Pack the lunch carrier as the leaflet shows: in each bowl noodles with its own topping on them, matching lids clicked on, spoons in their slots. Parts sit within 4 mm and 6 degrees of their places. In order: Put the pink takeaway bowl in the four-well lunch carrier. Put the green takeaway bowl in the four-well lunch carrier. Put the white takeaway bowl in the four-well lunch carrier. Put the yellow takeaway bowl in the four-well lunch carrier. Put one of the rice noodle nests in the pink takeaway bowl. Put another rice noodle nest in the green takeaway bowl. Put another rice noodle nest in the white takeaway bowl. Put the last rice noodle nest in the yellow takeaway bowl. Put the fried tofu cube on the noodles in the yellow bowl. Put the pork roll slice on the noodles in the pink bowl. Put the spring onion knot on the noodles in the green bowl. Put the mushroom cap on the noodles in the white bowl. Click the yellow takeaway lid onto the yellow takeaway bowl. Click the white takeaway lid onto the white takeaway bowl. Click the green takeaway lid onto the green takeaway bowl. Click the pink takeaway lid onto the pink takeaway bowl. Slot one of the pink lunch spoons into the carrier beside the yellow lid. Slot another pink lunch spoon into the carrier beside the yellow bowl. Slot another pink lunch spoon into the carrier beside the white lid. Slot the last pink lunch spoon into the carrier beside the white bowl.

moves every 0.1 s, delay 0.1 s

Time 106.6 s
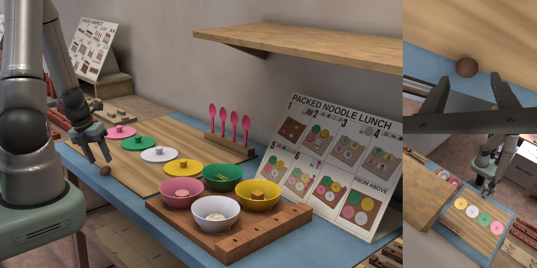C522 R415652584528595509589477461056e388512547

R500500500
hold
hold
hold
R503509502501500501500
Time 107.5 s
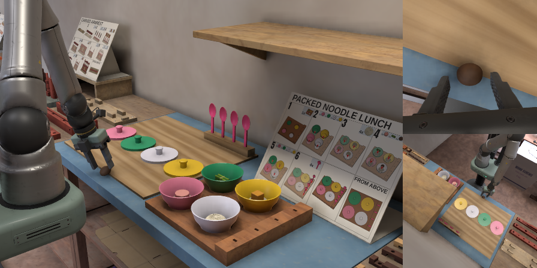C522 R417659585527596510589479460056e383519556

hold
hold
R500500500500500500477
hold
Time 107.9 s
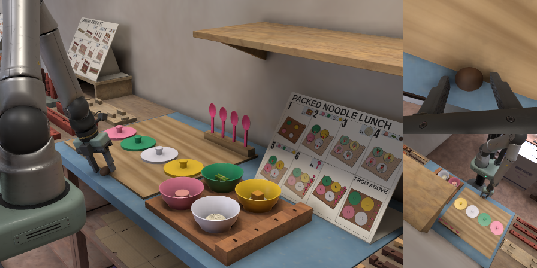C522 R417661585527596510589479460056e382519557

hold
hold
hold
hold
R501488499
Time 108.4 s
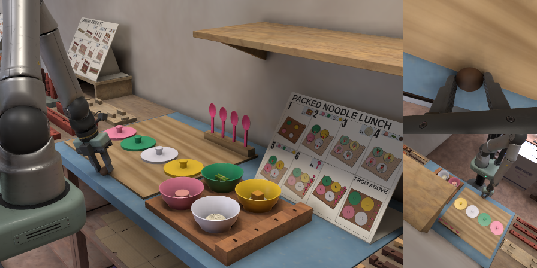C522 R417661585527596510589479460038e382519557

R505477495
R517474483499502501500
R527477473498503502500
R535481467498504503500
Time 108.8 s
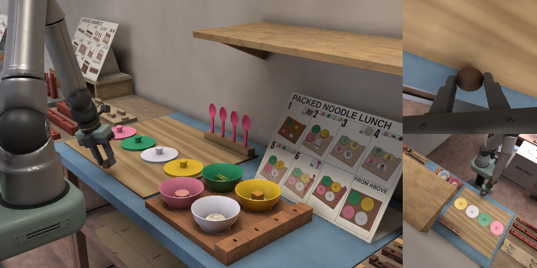C522 R426649577526596508588480458038e395510544

R539486464497505504500
R541489464496507505500
R541491464496508506500e533493472
R540492462496508506500
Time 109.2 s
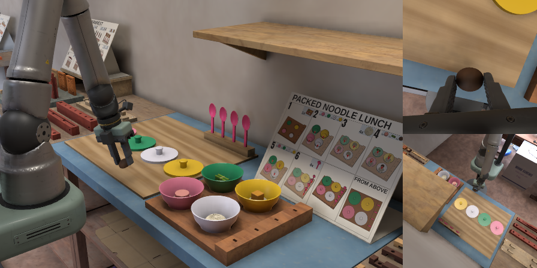C522 R442645563519598502585484451038e412505530

R539492461496507506500
R539492461497507506500
R539493462497508506500
R540493462497508506500
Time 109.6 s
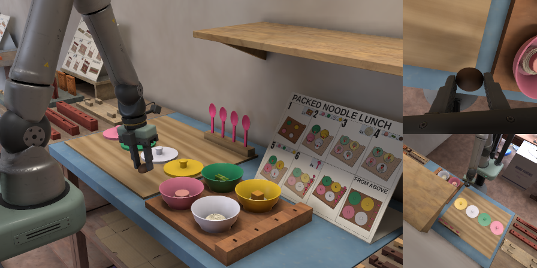C522 R459642545510599495581489442038e423504518

R539494461497507506500
R539495461497507506500
R539496462497508506500
R539497462498508506500
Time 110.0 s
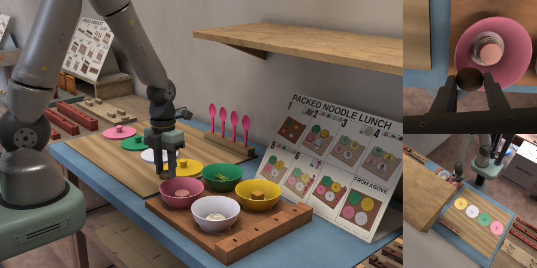C522 R476639528499600491574495433038e433505510

R539498462498507506500
R539499462498507505500
R539501462498507505500
R538506464499505504500
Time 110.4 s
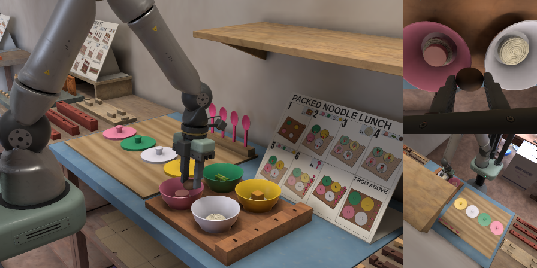C522 R493639511489599489566499425038e444511504

R535513467499503503500
R524517477499502501500
R513518488
R505512495
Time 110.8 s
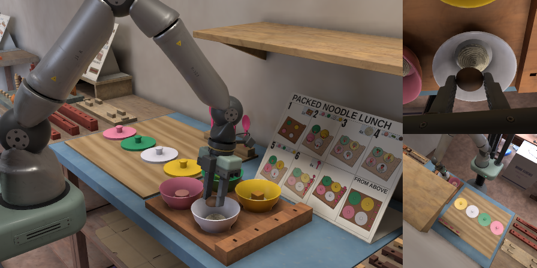C522 R504646501486598489564500423038e455518500

hold
hold
hold
R500507501
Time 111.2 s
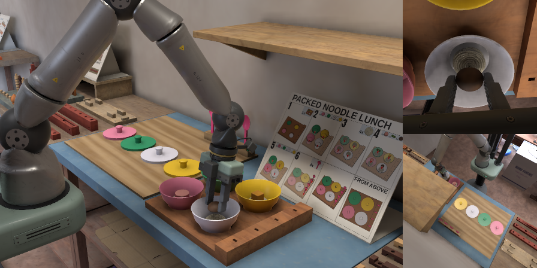C522 R504647500486598488564500423038e456519500

R500513501
R500515500500500501500
R499513500
R500509500
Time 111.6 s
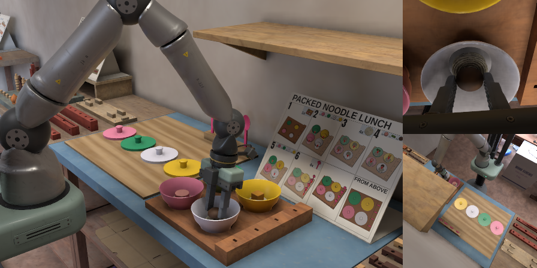C522 R504653501485598488564501423038e460522501

R500504500500500500512
hold
hold
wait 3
R501491501
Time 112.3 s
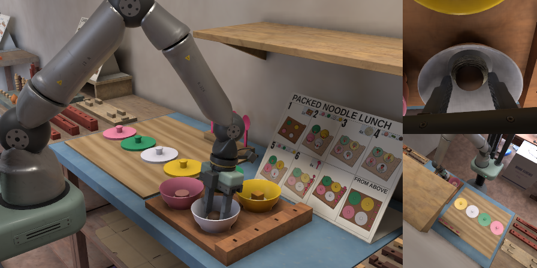C522 R504654501485598488564501423050e460523501

R502481504
R501472512500500499500
R498470522500500499494
R492476535501500499500
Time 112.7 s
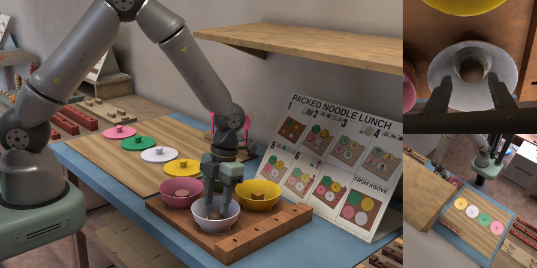C522 R505644504486598488564500423046e454517503

R488486545502500498500
R486493550502500498500
R485497551502501498500
R485500551503501497500
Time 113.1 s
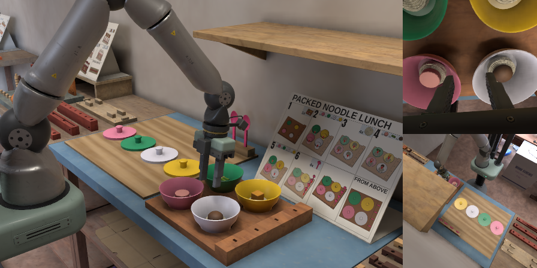C522 R499639527489599491563500423044e448514510

R485501551503500497500
R485502551502500497500
R485503551502500497500
R485503551503501497500
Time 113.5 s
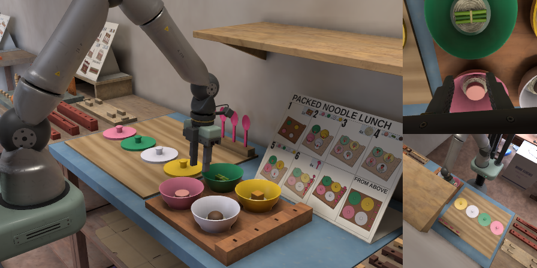C522 R492639550494600495563499422044e445514519

R485503551503501497500
R485504551503500497500
R484506550502500498500
R486510548502500498500
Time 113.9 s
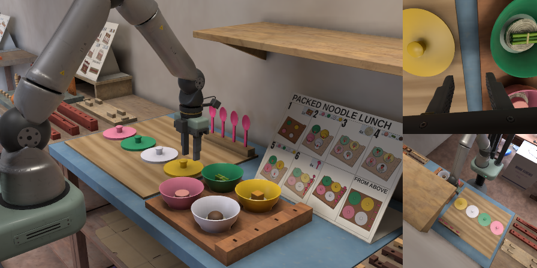C522 R485641572498600498562500422044e442516530

R487515544502500498500
R490516531
R494515519
R498509509
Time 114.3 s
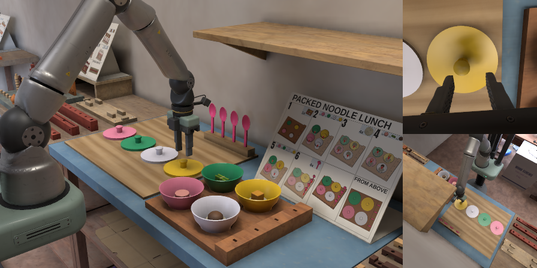C522 R481647586500600500562500422044e443522540

hold
hold
hold
R500511500
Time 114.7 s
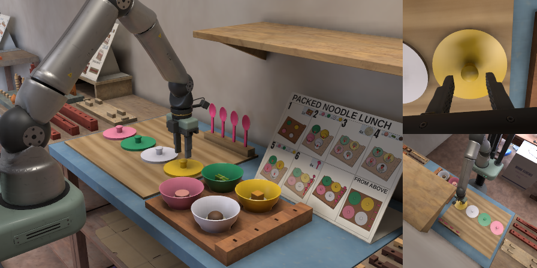C522 R481649588500600500562500422044e443523540

R500522501
R500525501
R500520500
R500512499
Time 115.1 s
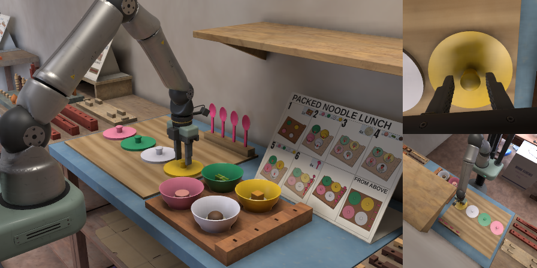C522 R481657588500600500563500422044e446528544

hold
hold
R500499500500501500460
R500500500500500500460
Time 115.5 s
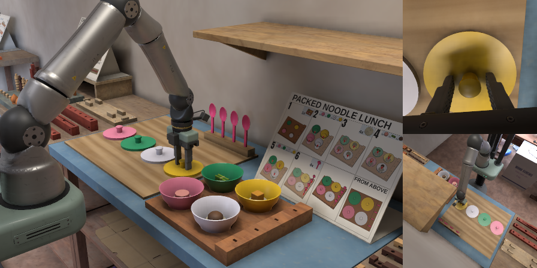C522 R481659588500600500562500422044e447528545

R500500500500500500460
hold
hold
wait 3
R501490500
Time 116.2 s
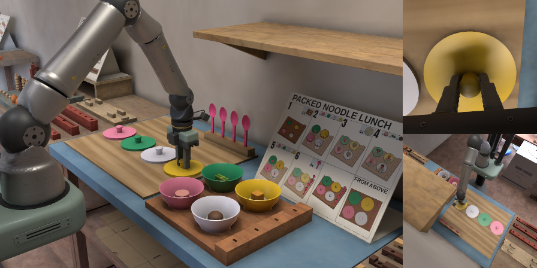C522 R481659588500600500562500422027e447528545

R503479498
R508469490e496483480
R515464483
R522465476
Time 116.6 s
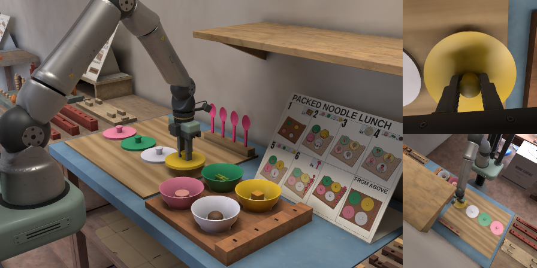C522 R486645582500600500562500422027e444521537

R526471471
R529478467
R531483465
R532488463
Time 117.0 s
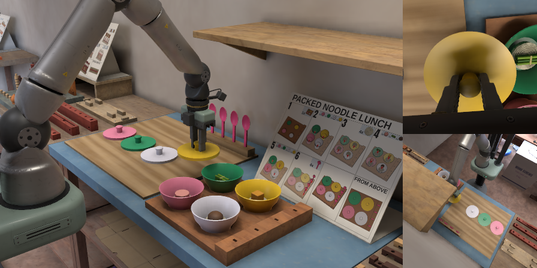C522 R497636569500600500562500422027e446517526

R532491462
R531493461
R531495461
R532497461
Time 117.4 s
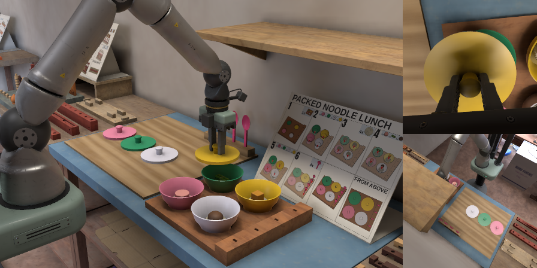C522 R511633552500600500562500422027e450517517

R532499461
R532502461
R532505462
R530511464
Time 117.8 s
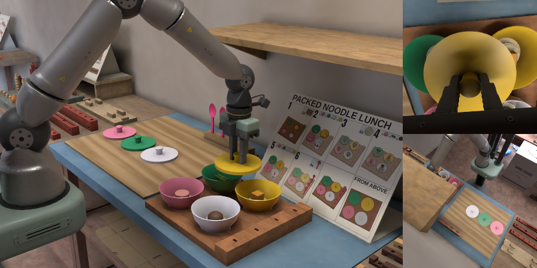C522 R527634533500600500562500422027e457521510

R526516468
R519518477
R511516487
R505509495
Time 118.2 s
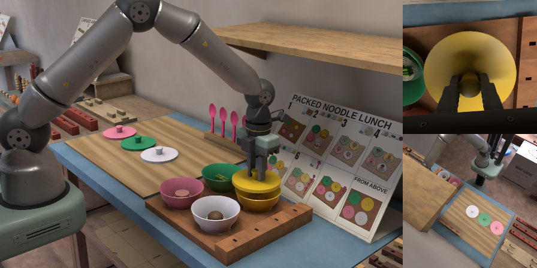C522 R534641524500600500562500422027e464527506

hold
hold
hold
hold
R499507500
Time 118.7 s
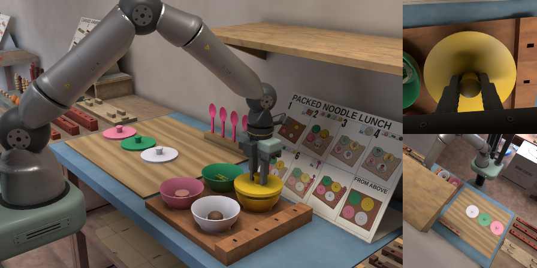C522 R534641524500600500562500422027e465527506

R499514499
R500515499
R500510500
R500510500
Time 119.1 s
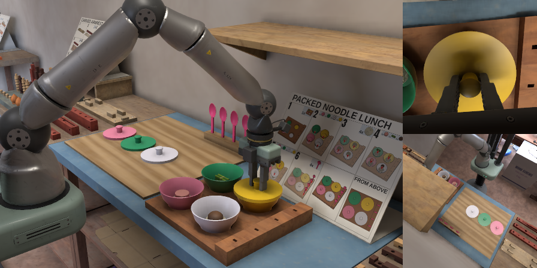C522 R534645524500600500562500422027e466529506

R500512500
hold
R500511500
R500505500
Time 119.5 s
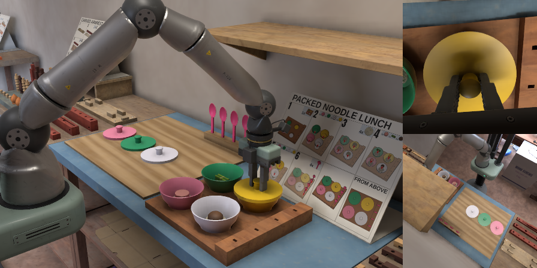C522 R534646524500600500562500422027e467530506

R500500500
R500495500
R499491500501500500500
R500492500
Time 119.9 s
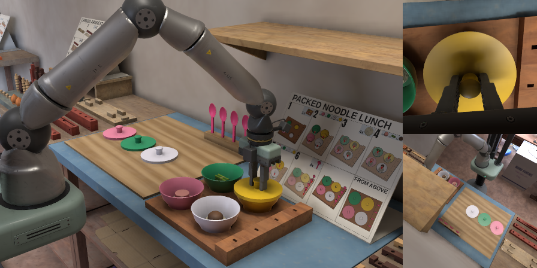C522 R534643524500600501562500422027e466529506

hold
hold
hold
R500504500
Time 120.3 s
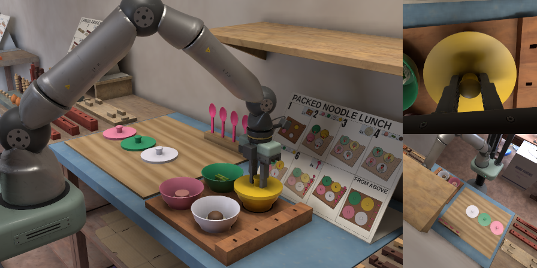C522 R534643524500600501562501422027e465528505

R500508499
R500506499
R500502500499500500513
hold
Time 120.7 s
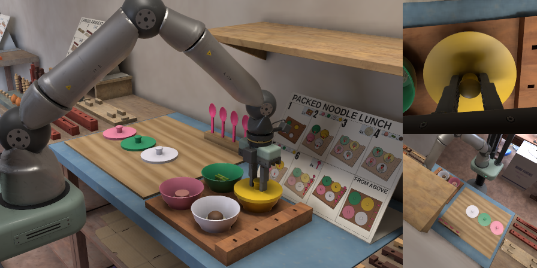C522 R534646524500600500562500422040e466529506

hold
hold
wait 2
R500489499
R499477501
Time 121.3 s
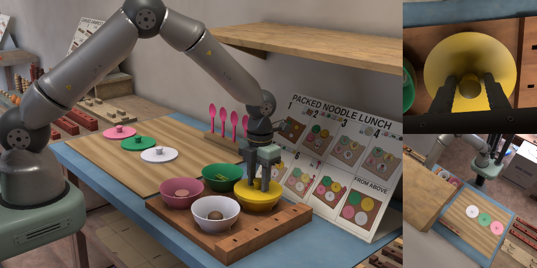C522 R534644524500600500562500422040e466529506

R494471507
R487473516500500500504
R477481528
R469490538
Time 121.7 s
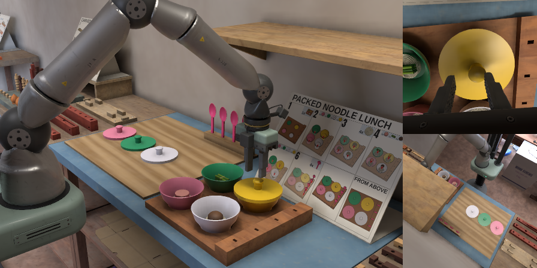C522 R530633529501600500562500422044e458521508

R466497543
R465500543
R465502543
R466502544
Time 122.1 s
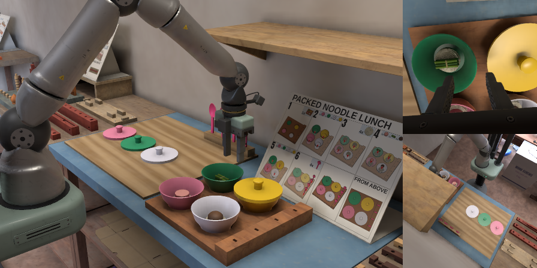C522 R513632550501600500562500422044e450517517

R466503545
R466504544e490499517
R466505544
R465506543
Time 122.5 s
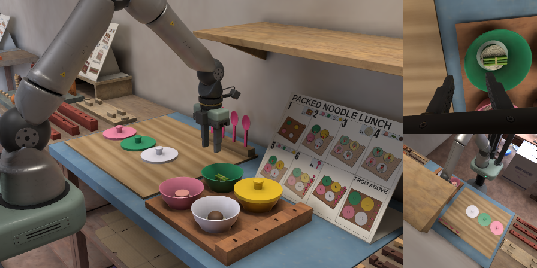C522 R500634567501600500562500421044e445516525

R464506543
R464506542
R464507542
R464508542
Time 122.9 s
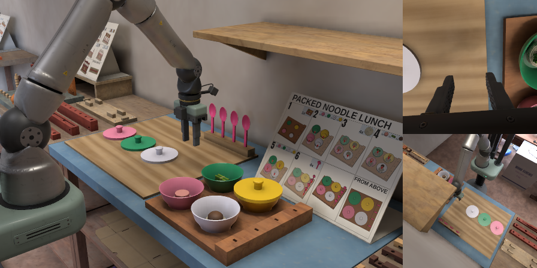C522 R484636586500600500562500422044e440518536

R464509541
R464511541
R465514540
R469517537
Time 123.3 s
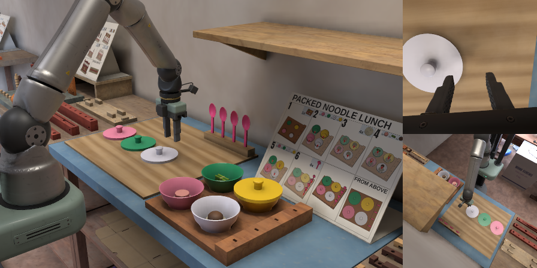C522 R468641605500600500562500422044e435522548

R477518527
R485517517
R493510508
hold
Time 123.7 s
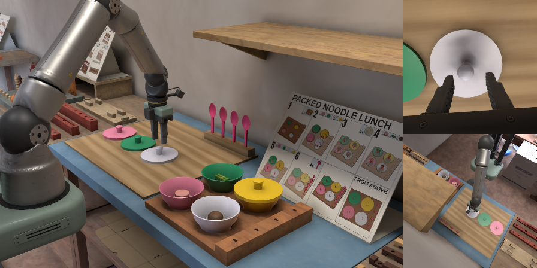C522 R459648615500600500562500422044e433528555

hold
R500511499
R500522500500499501500
R500525500
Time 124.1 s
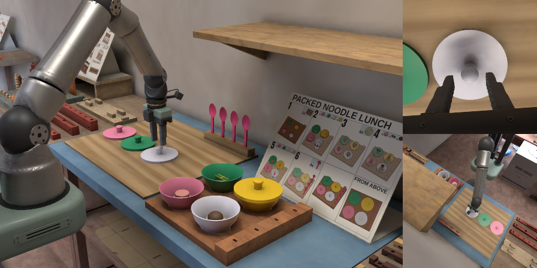C522 R458652615500600500562500422044e434530557

R500520500
R500512500
hold
hold
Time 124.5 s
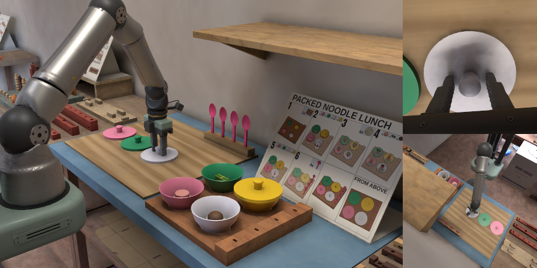C522 R459659615499600500563500422044e436534559

R500499500500500500460
R500500500500500500460
R500500500500500500473
hold
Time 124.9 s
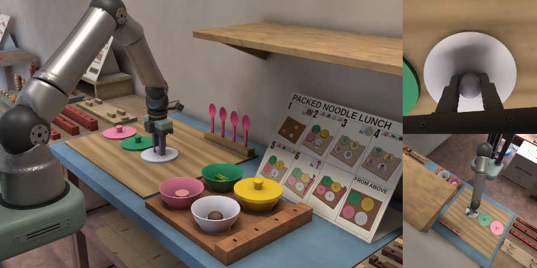C522 R459659615499600500563500422027e436534559

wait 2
R501489497
R502477493
R508473479
R514475465
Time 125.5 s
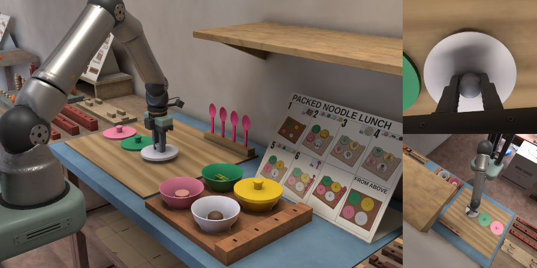C522 R459653613500600500563500422027e435527554

R519480455
R519485451
R520488450
R521490450
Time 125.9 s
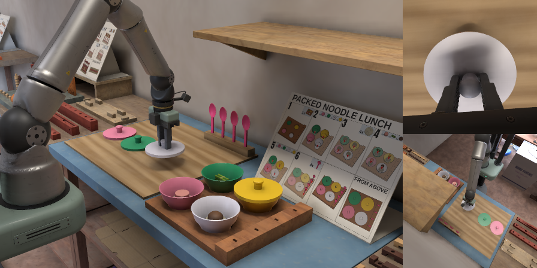C522 R468645593500600500563501422027e436518539

R521491450
R520491450
R520492449
R521493449
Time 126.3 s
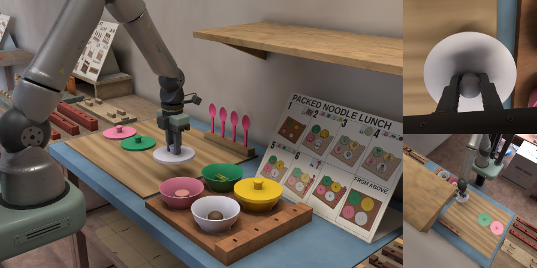C522 R476640570499600500563501422027e438512526

R521494449
R521494449
R521494449
R521494450
